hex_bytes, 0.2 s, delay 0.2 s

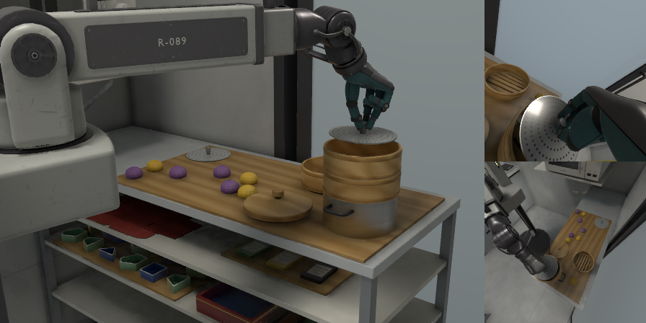R 242 287 1125, 0 100 1, 82 0 58, 5, tips 15 37 121, 24 62 122, 6 54 122, -7 29 64, -17 31 57. Base. Camera 523, -1 31 95, 100 2 0

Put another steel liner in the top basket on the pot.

7FF803948800800800FFF800800800800800800800800800800800800800800800800800800
